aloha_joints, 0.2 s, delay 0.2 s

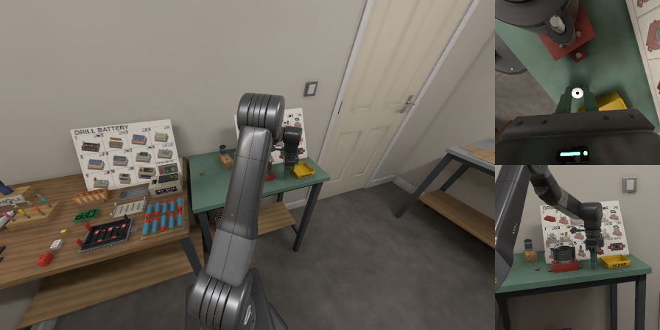R joints 35 46 67 0 67 -102, 508 -389 874, 0 0 -100, 92 -38 0, 21. Torso joints 370. Base. Camera -84 -24 1427, 78 -21 -59, -26 -97 0
[0.605, 0.805, 1.163, 0.001, 1.172, -1.785, 0.19, 0.370, 0.000, 0.000, 0.000]

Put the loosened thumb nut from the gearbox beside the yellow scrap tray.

[0.605, 0.815, 1.173, 0.001, 1.152, -1.788, 0.00, 0.370, 0.000, 0.000, 0.000]
